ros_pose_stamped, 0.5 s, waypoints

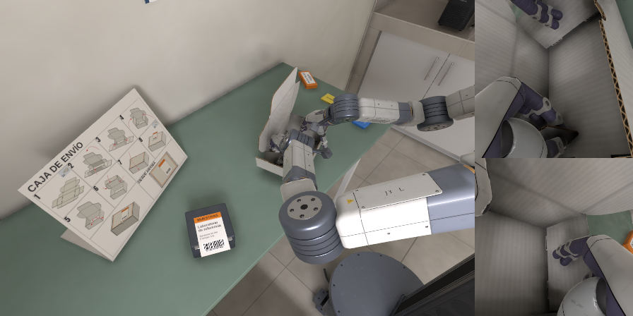R 532 10 58, -8 -13 -99, 98 -20 -5, 96, tips 15 -11 123, 23 105 124, 7 103 126, -10 40 66, -21 39 59. L 559 165 32, 19 13 -97, -65 76 -3, 0, tips 14 -37 123, 22 -49 123, 5 -48 122, -10 -44 55, -22 -42 50. Base. Camera 185 711 764, 49 -45 -75, -68 -73 0
right_pose: {position: {x: 0.5322, y: 0.0100, z: 0.0576}, orientation: {x: 0.772, y: 0.631, z: -0.072, w: 0.025}}
right_gripper: {position: 0.0960}
right_thumb: {thumb_x: 0.0151, thumb_y: -0.0115, thumb_z: 0.1233}
right_index: {index_x: 0.0235, index_y: 0.1048, index_z: 0.1242}
right_middle: {middle_x: 0.0074, middle_y: 0.1034, middle_z: 0.1258}
right_ring: {ring_x: -0.0096, ring_y: 0.0401, ring_z: 0.0660}
right_little: {little_x: -0.0213, little_y: 0.0391, little_z: 0.0593}
left_pose: {position: {x: 0.5589, y: 0.1652, z: 0.0317}, orientation: {x: -0.345, y: 0.932, z: 0.027, w: 0.112}}
left_gripper: {position: 0.0000}
left_thumb: {thumb_x: 0.0142, thumb_y: -0.0371, thumb_z: 0.1232}
left_index: {index_x: 0.0219, index_y: -0.0494, index_z: 0.1234}
left_middle: {middle_x: 0.0054, middle_y: -0.0479, middle_z: 0.1224}
left_ring: {ring_x: -0.0100, ring_y: -0.0438, ring_z: 0.0546}
left_little: {little_x: -0.0219, little_y: -0.0421, little_z: 0.0505}
base: {forward: 0.0000, left: 0.0000, turn_left: 0.000}

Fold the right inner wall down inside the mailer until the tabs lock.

right_pose: {position: {x: 0.5381, y: -0.0377, z: 0.0621}, orientation: {x: 0.476, y: 0.877, z: -0.061, w: -0.003}}
right_gripper: {position: 0.0514}
right_thumb: {thumb_x: 0.0153, thumb_y: 0.0149, thumb_z: 0.1243}
right_index: {index_x: 0.0234, index_y: 0.0765, index_z: 0.1254}
right_middle: {middle_x: 0.0066, middle_y: 0.0808, middle_z: 0.1252}
right_ring: {ring_x: -0.0097, ring_y: 0.0401, ring_z: 0.0661}
right_little: {little_x: -0.0206, little_y: 0.0389, little_z: 0.0593}
left_pose: {position: {x: 0.5572, y: 0.1731, z: 0.0021}, orientation: {x: -0.349, y: 0.931, z: 0.035, w: 0.099}}
left_thumb: {thumb_x: 0.0193, thumb_y: -0.0706, thumb_z: 0.1061}
left_index: {index_x: 0.0195, index_y: -0.0360, index_z: 0.1167}
left_middle: {middle_x: 0.0047, middle_y: -0.0335, middle_z: 0.1144}
left_ring: {ring_x: -0.0100, ring_y: -0.0436, ring_z: 0.0554}
left_little: {little_x: -0.0215, little_y: -0.0420, little_z: 0.0507}
base: {forward: 0.0000, left: -0.0001, turn_left: 0.000}
